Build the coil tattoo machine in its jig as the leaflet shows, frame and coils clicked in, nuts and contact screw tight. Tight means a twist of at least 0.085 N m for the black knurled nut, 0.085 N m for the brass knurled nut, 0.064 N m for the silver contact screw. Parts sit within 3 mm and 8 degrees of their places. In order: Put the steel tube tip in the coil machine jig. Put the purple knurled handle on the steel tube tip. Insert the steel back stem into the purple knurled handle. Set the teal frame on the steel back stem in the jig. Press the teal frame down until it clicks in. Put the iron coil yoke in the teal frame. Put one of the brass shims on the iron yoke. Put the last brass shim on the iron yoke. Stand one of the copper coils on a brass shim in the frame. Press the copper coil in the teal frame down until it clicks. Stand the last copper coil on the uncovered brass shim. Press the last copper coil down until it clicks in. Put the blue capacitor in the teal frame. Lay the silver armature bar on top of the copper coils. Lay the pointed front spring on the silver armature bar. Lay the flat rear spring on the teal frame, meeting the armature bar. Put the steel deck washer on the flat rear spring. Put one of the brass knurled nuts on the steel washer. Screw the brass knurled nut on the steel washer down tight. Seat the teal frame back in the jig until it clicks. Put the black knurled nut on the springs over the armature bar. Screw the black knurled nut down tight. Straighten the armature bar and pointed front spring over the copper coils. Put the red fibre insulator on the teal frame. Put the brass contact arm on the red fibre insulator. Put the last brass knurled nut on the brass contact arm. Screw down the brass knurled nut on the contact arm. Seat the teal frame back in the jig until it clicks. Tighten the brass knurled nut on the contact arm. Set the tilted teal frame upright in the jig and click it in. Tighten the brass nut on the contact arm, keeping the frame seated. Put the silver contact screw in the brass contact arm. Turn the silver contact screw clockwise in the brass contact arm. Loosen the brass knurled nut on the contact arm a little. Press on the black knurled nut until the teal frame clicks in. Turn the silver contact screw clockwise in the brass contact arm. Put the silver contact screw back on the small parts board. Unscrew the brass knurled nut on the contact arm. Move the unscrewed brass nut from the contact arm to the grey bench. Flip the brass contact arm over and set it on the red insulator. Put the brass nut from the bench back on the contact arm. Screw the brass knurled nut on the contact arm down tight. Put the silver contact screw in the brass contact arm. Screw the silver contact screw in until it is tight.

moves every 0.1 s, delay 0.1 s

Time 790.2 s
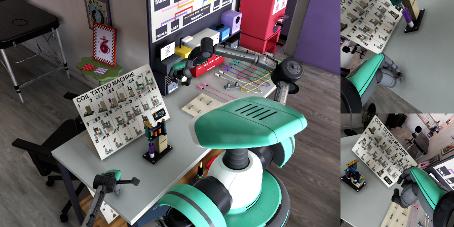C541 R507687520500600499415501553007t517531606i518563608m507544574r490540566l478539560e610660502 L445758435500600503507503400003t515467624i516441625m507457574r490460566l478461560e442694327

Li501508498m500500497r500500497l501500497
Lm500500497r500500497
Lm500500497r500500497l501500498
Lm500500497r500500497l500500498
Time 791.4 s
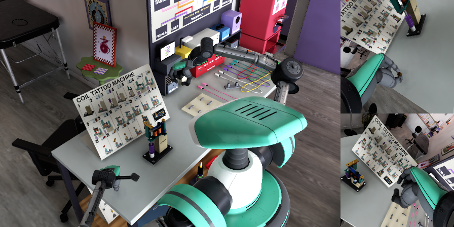C541 R507687520500600499415501553007t517531606i518563608m507544574r490540566l478539560e610660502 L445751435500600503507503400002t515466624i516442625m507456564r490459557l479459552e442692326

L500500500
hold
L501498501500501500500r500498499
L503490505501502500500e498495504
L506480510500504500500
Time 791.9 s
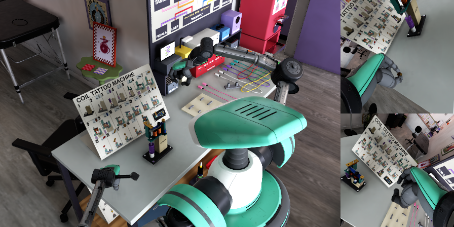C541 R507687520500600499415501553007t517531606i518563608m507544574r490540566l478539560e610660502 L445750436500600503506503400003t515466624i516442625m507455563r490457556l478458551e442692327

L509470515500506500500
L511463519500508500500
L513458522500509500500
L514455523500509500500
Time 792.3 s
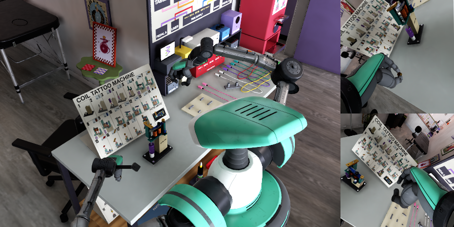C541 R507687520500600499415501553007t517531606i518563608m507544574r490540566l478539560e610660502 L448740441500600504499504400003t515466624i516442625m507455563r490457556l478458551e440689331

L515456526500509500500
L517460529500509499500e492485536
L519467533500512499500e493487540
L521473537500515500500e495490545
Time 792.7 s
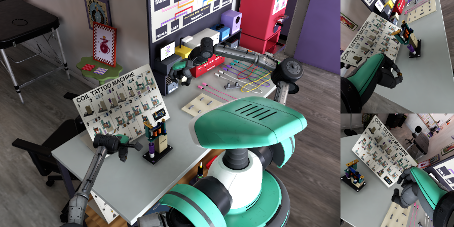C541 R507687520500600499415501553007t517531606i518563608m507544574r490540566l478539560e610660502 L455721453501600503485504401003t515466624i516442625m507455562r490457556l478458551e436683348

L523478540500517500500e498492550
L524479542500517500500
L524480542500517500500
L524480542500516500500
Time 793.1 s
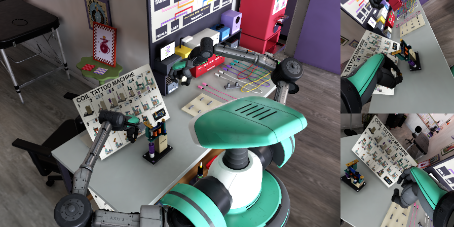C541 R507687520500600499415501553007t517531606i518563608m507544574r490540566l478539560e610660502 L462713467502600503465503406003t515466624i516442625m507455563r490457556l478458551e435681363

L523480540501515500500
L521484536501514500500
L514495525501510500500e512495531
L508506514501505500500e506500515
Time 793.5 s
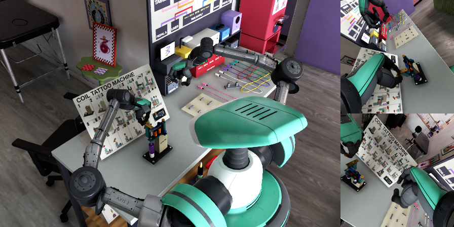C541 R507688520500600499415501553007t517531606i518563608m507544574r490540566l478539560e610660502 L472705483503600502445503416003t515466624i516442625m507455562r490457556l478458551e441679384

L502508504501502500500
hold
hold
hold
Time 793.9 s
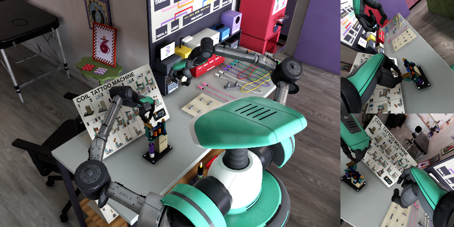C541 R507687520500600499415501553007t517531606i518563608m507544574r490540566l478539560e610661502 L474707487503600502441504419003t515466624i516442625m507455562r490457556l478458551e442679388

hold
L500502501499499500500
L500503502
L500504501
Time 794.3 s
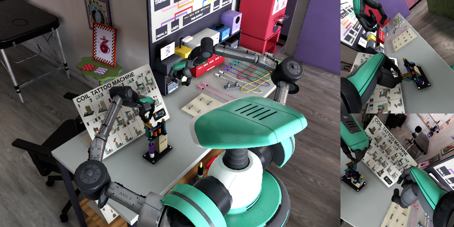C541 R507687520500600499415501553007t517531606i518563608m507544574r490540566l478539560e610660502 L474708487503600502442503419003t515466624i516442625m507455562r490457556l478458551e442679389

L500503500
L500502500
hold
hold
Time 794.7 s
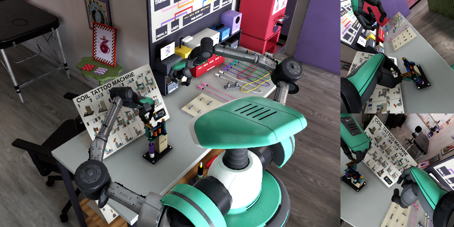C541 R507687520500600499415501553007t517531606i518563608m507544574r490540566l478539560e610660502 L474709487503600502442503419003t515466624i516442625m507455562r490457556l478458551e442680389

hold
L500500499499500499500
hold
hold
L500500500500500499500
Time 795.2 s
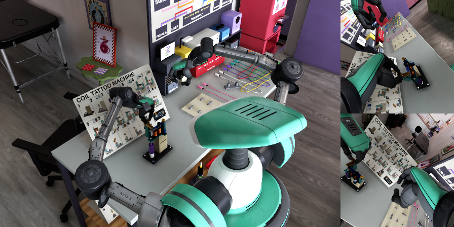C541 R507687520500600499415501553007t517531606i518563608m507544574r490540566l478539560e610660502 L474709487504600501442503419003t515466624i516442625m507455562r490457556l478458551e442680389

L500501500
L500502499
L500503499
L500504500
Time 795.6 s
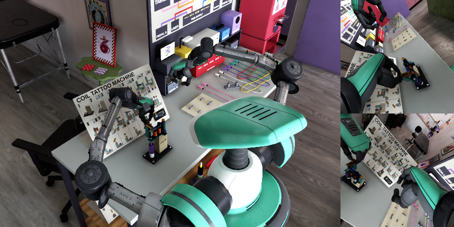C541 R507687520500600499415501553007t517531606i518563608m507544574r490540566l478539560e610660502 L474710487505600501442503419003t515466624i516442625m507455562r490457556l478458551e442681388

L500504500
hold
hold
hold
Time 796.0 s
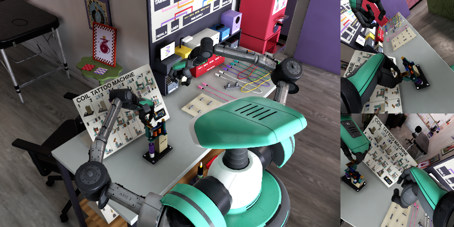C541 R507687520500600499415501553007t517531606i518563608m507544574r490540566l478539560e610660502 L474711487505600501442503419005t515468624i516441625m507455562r490457556l478458551e442681388

Lt500496499i500504499
Lt501500500i500501500
Lt500501500i500499500
Lt500501500
hold
L499500500
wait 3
Lt500496500i500499500m499501512r500503511l501503509
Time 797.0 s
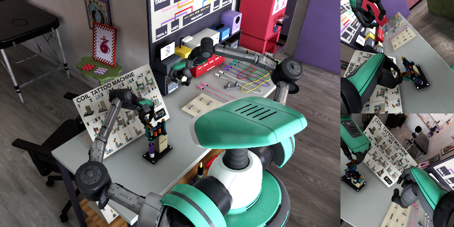C541 R507687520500600499415501553007t517531606i518563608m507544574r490540566l478539560e610660502 L473711487505600501442503419005t515468624i516440625m507455562r490457556l478458551e442681389

hold
Lt500499500
Lt500498499i500504499m500500502r500500502l500499501
Lt500495498i501508498m500500497r500500497l500500498
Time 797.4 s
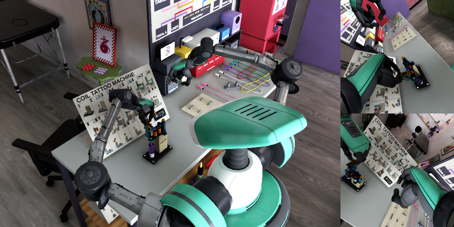C541 R507687520500600499415501553007t517531606i518563608m507544574r490540566l478539560e610660502 L473711487505600501442503419004t515467624i516440625m506456574r490460566l479461560e442681388

Ll501500497
Lm500500497r500500497l501500497
Lt501494499m500500497r500500497
Lm500500497r500500497l500500497
Lm500500497r500500497
